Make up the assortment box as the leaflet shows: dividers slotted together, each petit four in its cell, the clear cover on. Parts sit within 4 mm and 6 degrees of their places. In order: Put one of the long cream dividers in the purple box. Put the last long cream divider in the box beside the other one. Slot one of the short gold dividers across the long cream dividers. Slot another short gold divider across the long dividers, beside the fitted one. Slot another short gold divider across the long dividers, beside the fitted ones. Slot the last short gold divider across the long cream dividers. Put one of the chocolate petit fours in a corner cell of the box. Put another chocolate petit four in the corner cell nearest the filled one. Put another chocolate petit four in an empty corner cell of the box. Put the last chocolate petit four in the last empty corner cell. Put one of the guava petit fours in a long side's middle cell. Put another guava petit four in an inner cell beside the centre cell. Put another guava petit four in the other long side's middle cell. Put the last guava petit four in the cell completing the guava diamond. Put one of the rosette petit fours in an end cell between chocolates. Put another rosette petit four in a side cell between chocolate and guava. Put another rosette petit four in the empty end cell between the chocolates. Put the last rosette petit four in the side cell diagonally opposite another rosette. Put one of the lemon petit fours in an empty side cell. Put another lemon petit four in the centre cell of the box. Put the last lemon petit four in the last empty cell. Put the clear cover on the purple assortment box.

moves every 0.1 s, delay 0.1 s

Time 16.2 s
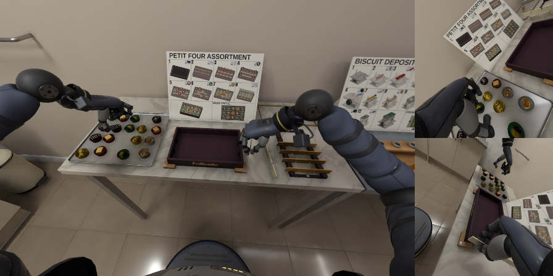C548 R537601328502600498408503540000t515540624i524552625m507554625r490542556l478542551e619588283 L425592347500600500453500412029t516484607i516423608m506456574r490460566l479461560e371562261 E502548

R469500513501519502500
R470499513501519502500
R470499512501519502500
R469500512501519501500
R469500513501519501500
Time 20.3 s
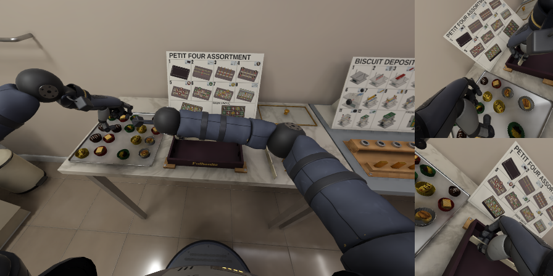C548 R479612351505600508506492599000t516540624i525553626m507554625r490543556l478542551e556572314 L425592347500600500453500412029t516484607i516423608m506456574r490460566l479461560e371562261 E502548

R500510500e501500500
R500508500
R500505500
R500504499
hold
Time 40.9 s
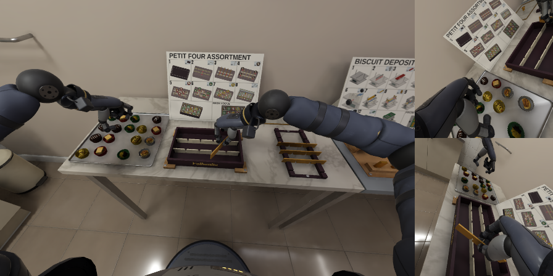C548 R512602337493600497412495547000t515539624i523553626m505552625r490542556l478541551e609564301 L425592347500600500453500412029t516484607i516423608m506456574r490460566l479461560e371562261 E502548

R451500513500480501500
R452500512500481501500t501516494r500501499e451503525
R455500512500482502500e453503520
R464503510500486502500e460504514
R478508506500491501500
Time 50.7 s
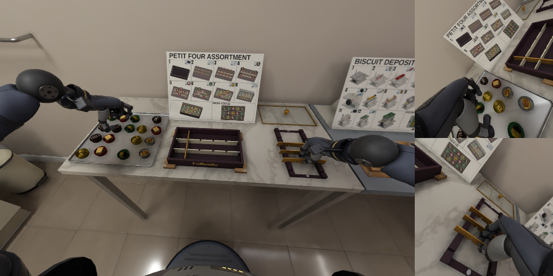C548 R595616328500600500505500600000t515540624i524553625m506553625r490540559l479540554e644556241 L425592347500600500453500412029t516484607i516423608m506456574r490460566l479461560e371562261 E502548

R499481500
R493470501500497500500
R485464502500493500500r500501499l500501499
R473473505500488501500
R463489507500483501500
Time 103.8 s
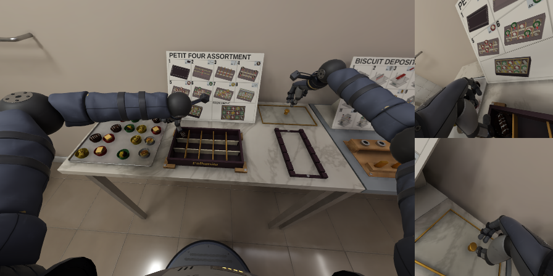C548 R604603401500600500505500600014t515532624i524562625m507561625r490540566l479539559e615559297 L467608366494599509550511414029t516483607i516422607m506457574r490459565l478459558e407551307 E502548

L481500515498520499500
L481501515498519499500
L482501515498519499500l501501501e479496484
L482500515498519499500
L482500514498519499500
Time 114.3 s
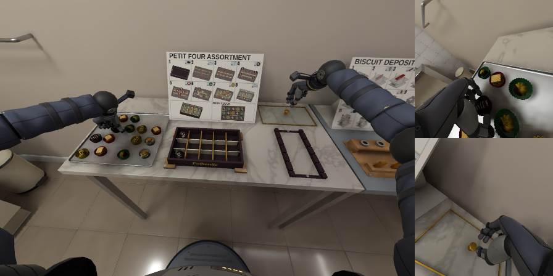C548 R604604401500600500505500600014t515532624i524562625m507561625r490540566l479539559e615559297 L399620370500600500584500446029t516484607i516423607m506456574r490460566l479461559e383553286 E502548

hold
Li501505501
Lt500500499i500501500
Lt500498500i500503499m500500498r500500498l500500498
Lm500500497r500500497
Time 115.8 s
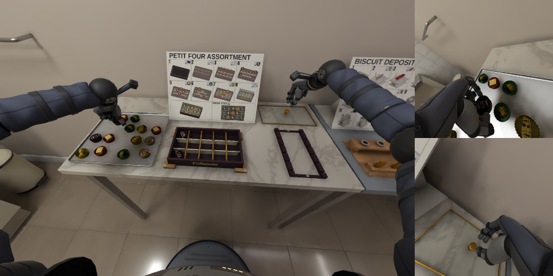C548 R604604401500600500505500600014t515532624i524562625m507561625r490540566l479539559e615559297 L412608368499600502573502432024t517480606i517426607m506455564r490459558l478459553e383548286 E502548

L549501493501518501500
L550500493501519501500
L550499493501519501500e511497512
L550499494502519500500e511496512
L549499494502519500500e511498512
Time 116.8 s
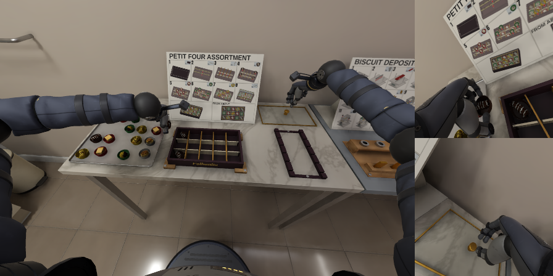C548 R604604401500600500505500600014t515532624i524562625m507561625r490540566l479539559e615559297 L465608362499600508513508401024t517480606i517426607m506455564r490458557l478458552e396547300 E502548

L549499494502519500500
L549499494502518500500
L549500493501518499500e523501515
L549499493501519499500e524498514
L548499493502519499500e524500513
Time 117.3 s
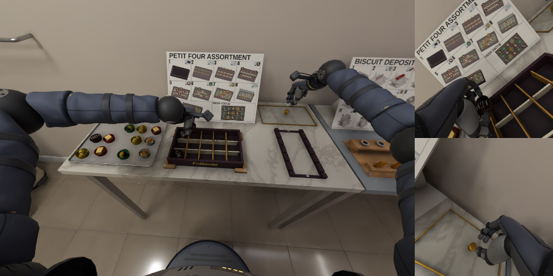C548 R604604401500600500505500600014t515532624i524562625m507561625r490540566l479539559e615559297 L492607359502599510479511403024t517480606i517426607m506455564r490458557l478458552e408547308 E502548

L548500494502518499500e526503513
L549500494502518499500e526501512
L549500494502519499500e527500511
L548499493502519499500
L545501493501517498500
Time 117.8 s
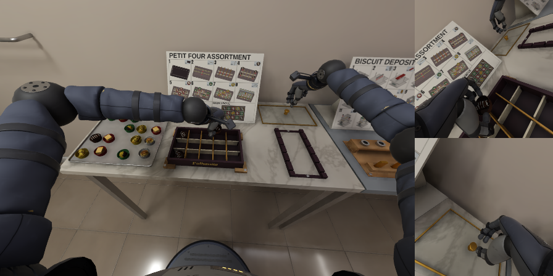C548 R604603401500600500505500600014t515532624i524562625m507561625r490540566l479539559e615559297 L518607356507599512447514416024t517480606i517426607m506455564r490458557l478458552e423547315 E502548

L540504494501515498500
L526509497501510499500
L511512499501505499500
L502509500
L499503500
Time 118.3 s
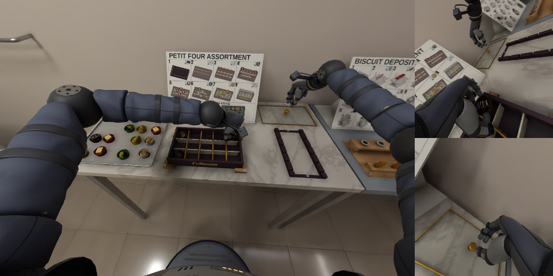C548 R604604401500600500505500600014t515532624i524562625m507561625r490540566l479539559e615559297 L530611355510599512435516426024t517480606i517426607m506455564r490458557l478458552e431552317 E502548

hold
hold
L500502500499498500500
L499504501499496500500e505500501
L499506501500496500500
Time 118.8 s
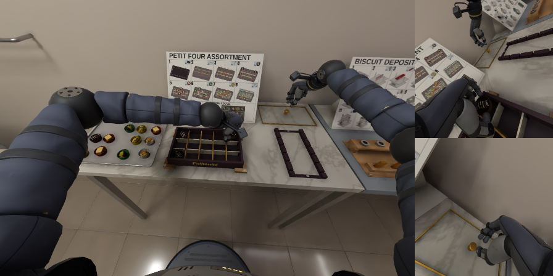C548 R604603401500600500505500600014t515532624i524562625m507561625r490540566l479539559e615559297 L530612355510599512436516424024t517480606i517426607m506455564r490458557l478458552e431552317 E502548

L499508501500497500500
L499507499
hold
hold
Lt500498500i500503499
Lt500499500i500501500
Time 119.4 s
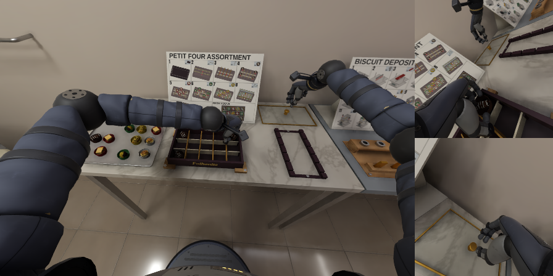C548 R604604401500600500505500600014t515532624i524562625m507561625r490540566l479539559e615559297 L530615355510599512439515422024t517480606i517426607m506455564r490458557l478458552e432553317 E502548

Lt500501500i500499500
Lt499502500i500498500
Li500498500
hold
L500498500i500499500m500501503r500500502l500501501
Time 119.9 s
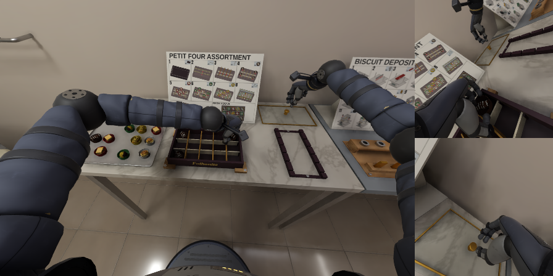C548 R604604401500600500505500600014t515532624i524562625m507561625r490540566l479539559e615559297 L530615355510599512439515422027t516482607i517424608m506455564r490458557l478458552e432553317 E502548

L498490500t500501500m500501506r500500504l500500503
L492483500500500501500m500500506r500501503l501502505
L474484501499499501500m500500506r500501502l500501503
L456490500r500502504e461487488
L445495501499498501500i499500500m500500503l500500502
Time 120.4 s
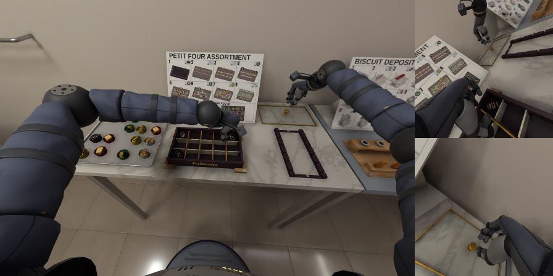C548 R604604401500600500505500600014t515532624i524562625m507561625r490540566l479539559e614559297 L522609356509599511440514422028t516483607i517423608m506456572r490459561l478460556e422549314 E502548

L442499500498498501500r500501503
L443501500498498501500r500500502
L443501500498498501500r500500502l501500501e457495474
L443501500498498502500
L443500501l500500501
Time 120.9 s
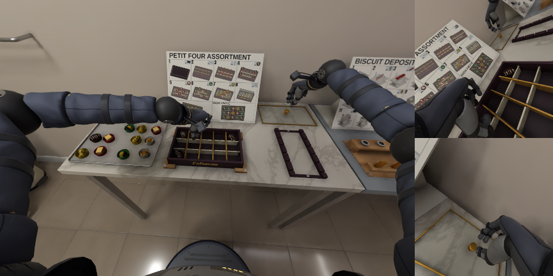C548 R604603401500600500505500600014t515532624i524562625m507561625r490540566l479539559e615559297 L492608355507599509442512419028t516483607i516423608m506456574r490460566l479460558e398546301 E502548

L443501501499498501500
L442500501498498501500l500501501e467498466
L443501500498498502500e471497466
L443501501e473500465
L443501501498498501500e476504466
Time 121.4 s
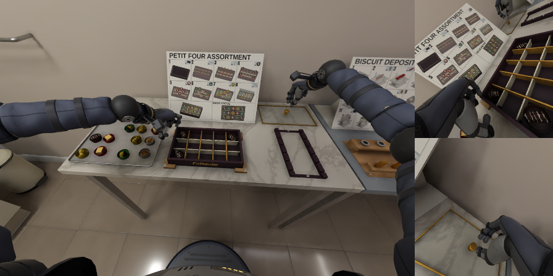C548 R604603401500600500505500600014t515532624i524562625m507561625r490540566l479539559e615559297 L461609355504600507445508417028t516483607i516423608m506456574r490460566l478461560e381546282 E502548

L443500501498498501500e479503466
L443501500498498501500e483505469
L443501501498498501500e485506470
L443500501499498502500
L442501500499498502500
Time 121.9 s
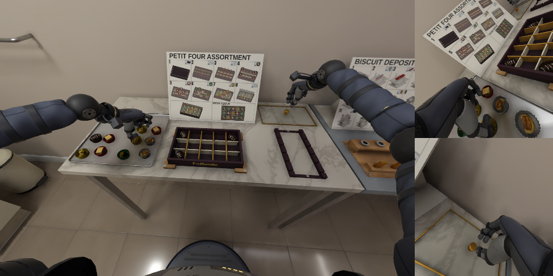C548 R604604401500600500505500600014t515532624i524562625m507561625r490540566l479539559e615559297 L431610355503600504448505415028t516483607i516423608m506456574r490460566l478461560e372549265 E502548

L443501500498498501500
L443501501498498501500
L443501501
L443501501499499501500
L446503501498498502500
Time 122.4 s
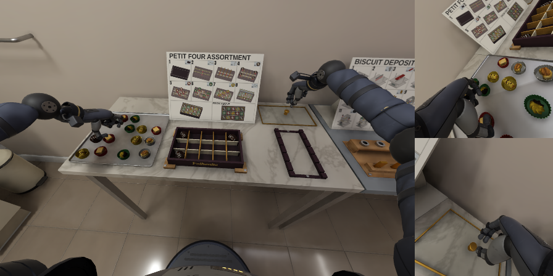C548 R604604401500600500505500600014t515532624i524562625m507561625r490540566l479539559e615559297 L400610354502600502450503413028t516483607i516423608m506456574r490460566l478461560e369552256 E502548

L453507500
L470512500
L487515500
L497511501
hold
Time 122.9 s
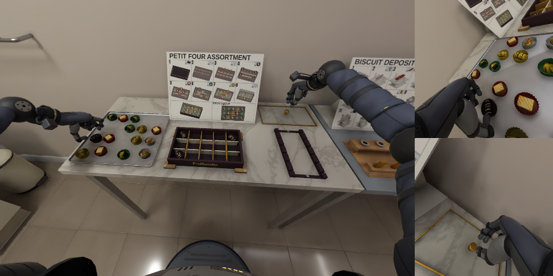C548 R604604401500600500505500600014t515532624i524562625m507561625r490540566l479539559e615559297 L383615354500600500452500412028t516483607i516423608m506456574r490460566l478461560e369553256 E502548

L500500500500499500500
hold
hold
L501504499
L501509499
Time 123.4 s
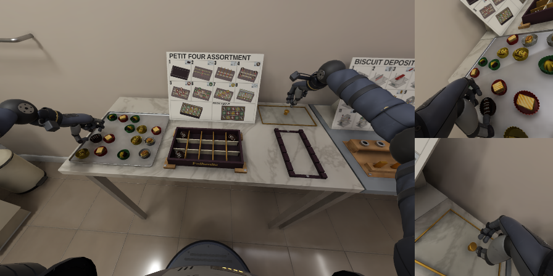C548 R604604401500600500505500600014t515532624i524562625m507561625r490540566l479539559e615559297 L383616354500600500452500412028t516483607i516423608m506456574r490460566l478461560e369554256 E502548

L501511499
Re500500501 L501510500e501498503
hold
hold
hold
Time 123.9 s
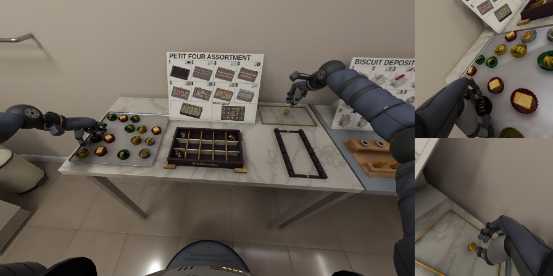C548 R604604401500600500505500600014t515532624i524562625m507561625r490540566l479539559e615559297 L383620354500600500452500412028t516483607i516423608m506456574r490460566l478461560e369553257 E502548

Lt501496500i501504500
Lt501495500i501505500
Lt501495500i501505500
Lt500500499i500501499
Lt500498499i500503499m500500498r500499498l500499498
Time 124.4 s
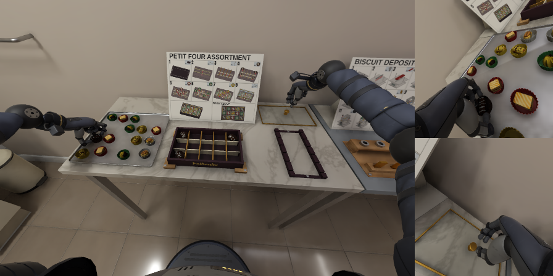C548 R604604401500600500505500600014t515532624i524562625m507561625r490540566l479539559e615559297 L383620354500600500452500412024t517481607i517426608m506456574r490460566l478461560e369553257 E502548

Lt500497499m500500497r500500497l501500497
L499501500t500496499i501504499m500500497r500500497l501499497
Lm500500497r500500497l501499497
L499499499m500500497r500500497
L500491499i500504499m500500497r500500497l500500498
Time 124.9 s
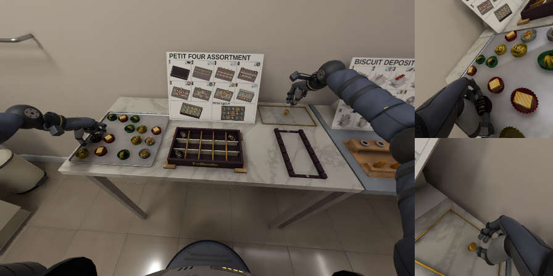C548 R604604401500600500505500600014t515532624i524562625m507561625r490540566l479539559e615559297 L383620354500600500452500412024t516480606i517426607m506456570r490460562l479460556e369553257 E502548

L502481499500501500500m500500497r500500497l500500498
L512472498500505500500
L525469495500509500500m500500497r500499498l500499498
L540478493501514500500
L549492491501517499500
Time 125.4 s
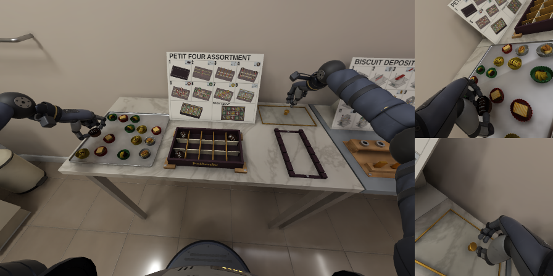C548 R604604401500600500505500600014t515532624i524562625m507561625r490540566l479539559e615559297 L390609353500600501445501417023t517480606i516427607m506456566r490459558l479459553e369552255 E502548

L554500489501519498500r499499499
L554500489501520498500
L554500490501520499500e505496514
L554499490501519499500e506493517
L554499490501519498500
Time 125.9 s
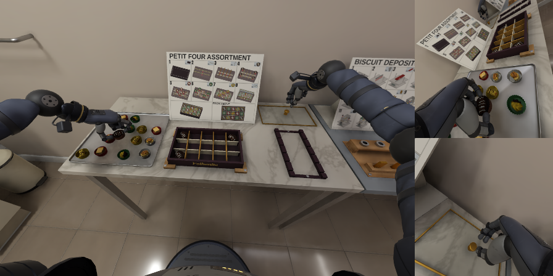C548 R604604401500600500505500600014t515532624i524562625m507561625r490540566l479539559e615559297 L422608347502600503417504444023t517480606i516426607m506456565r490458557l478459552e371551262 E502548

L554500489500519498500
L554500489500519498500
L554500490500519498500
L554500490500519498500e517496532
L554499490501519498500e519496532
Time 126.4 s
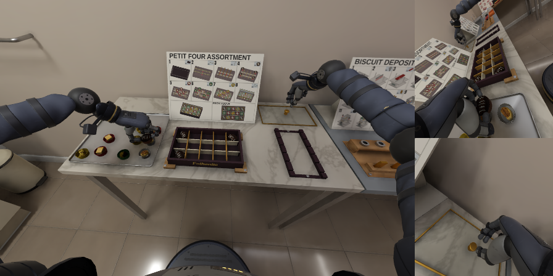C548 R604604401500600500505500600014t515532624i524562625m507561625r490540566l479539559e615559297 L451608342506600502403506476023t517480606i516427607m506456565r490458557l478459552e377550276 E502548

L554499490501519497500e522497533
L554500490500519497500
L553499490500519498500
L553500490500520498500
L554500490499519498500e537503535
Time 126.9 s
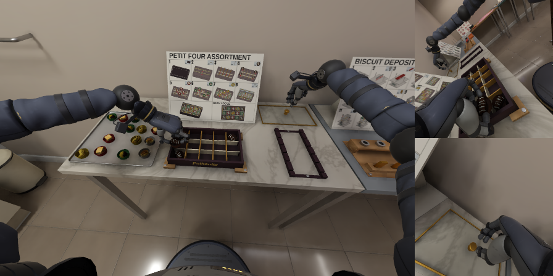C548 R604603401500600500505500600014t515532624i524562625m507561625r490540566l479539559e615559297 L480607337510599499401510512023t517480606i516426607m506456565r490458557l478459552e391550295 E502548

L554500490499519498500e541502534
L554499490500519498500e545503532
L554499489500519498500e549506530
L554500490499519498500e551507526
L554499490499519498500
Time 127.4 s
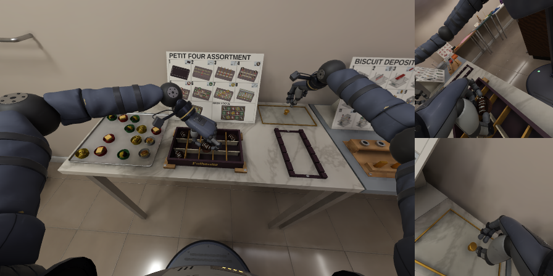C548 R604603401500600501505499600014t515532624i524562625m507561625r490540566l479539559e615559297 L509607332512599494412513546023t517480606i516426607m506456565r490458557l478459552e415552312 E502548

L551502490499518499500
L545503492500516499500
L529509495500510499500e535508507
L513513497500504499500e518506503
L503510499500501499500
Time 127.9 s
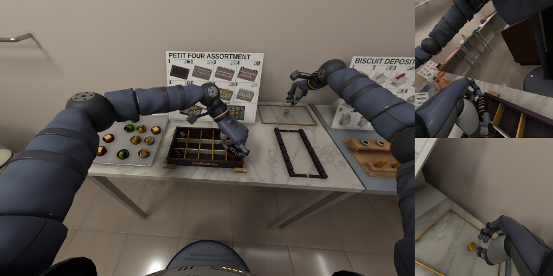C548 R604604401500600500505500600014t515532624i524562625m507561625r490540566l479539559e614559297 L528611329511599490425515565023t517480606i516426607m506456565r490458557l478459552e437557318 E502548

hold
hold
hold
L500501500500498500500
L501503501500497500500
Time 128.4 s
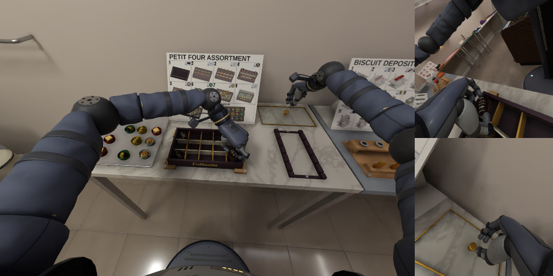C548 R604605401500600500505500600014t515532624i524562625m507561625r490540566l479539559e615560297 L528613329512599490425516564023t517480606i516426607m506456565r490458557l478459552e437558318 E502548

L500506501500497500500
L500507501500498500500
L500506500
hold
L500500500
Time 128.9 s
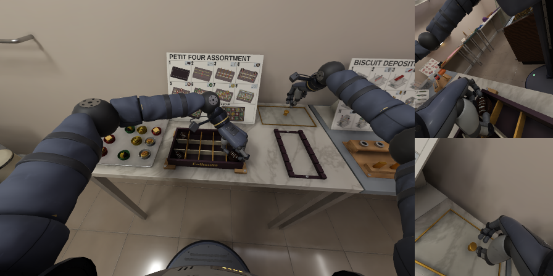C548 R604605401500600500505500600014t515532624i524562625m507561625r490540566l479539559e615560297 L529616329512599490423516562023t517480606i516426607m506456565r490458557l478459552e437560318 E502548

hold
Li501503499
Lt500499500i500501500
Lt500501500i500499500
Lt498502500i499498500
Lt499503500i500497500
Li500498500
L500498500t501502500m500500504r500500502l500501502
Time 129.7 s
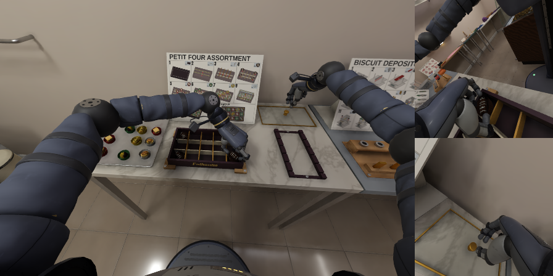C548 R604605401500600500505500600014t515532624i524562625m507561625r490540566l479539559e615560297 L529616329512599490423516562027t515482606i516424608m506456565r490458557l478459552e437560318 E502548

L498491501500499501500m500500506r500500504l500501504
L493484503500497501500m500500506r500501503l500501503
L478485510501493501500m500500505r500500502e476488496
L462490517501489501500r500500502l500500502e462487492
L453496521501486502500m500500502r500500502
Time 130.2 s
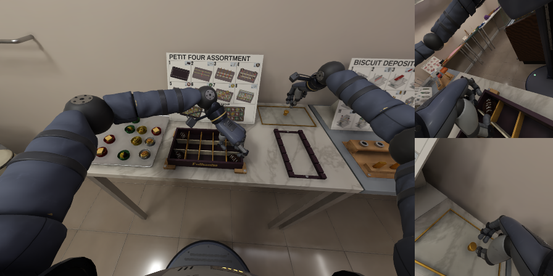C548 R604605401500600500505500600014t515532624i524562625m507561625r490540566l479539559e614560297 L522611332511599492418514556029t516483607i516423608m506456572r490459561l478460556e427555316 E502548

L451500522501485502500r500500502
L451501522501485502500m500500501r500500502l501500502e460495485
L451501522501484503500r500500502e463493483
L452501522501484503500e467495483
L451501523501485503500r500501501l500501501e471496483
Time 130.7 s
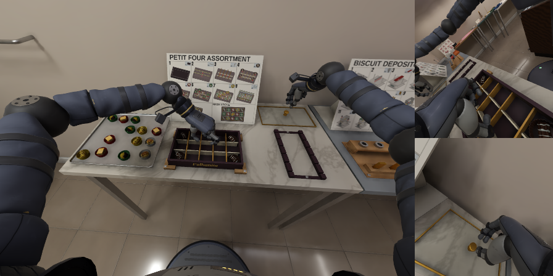C548 R604605401500600500505500600014t515532624i524562625m507561625r490540566l479539559e615560297 L496610344509600497405509531029t516483607i516423608m506456574r490459565l478460559e407553308 E502548

L451500524501485503500r500501501e473495483
L451501523501485503500e475496482
L452501522501485503500l501500500e478496483
L451502522500485503500e482500486
L452499524500485503500e484499486
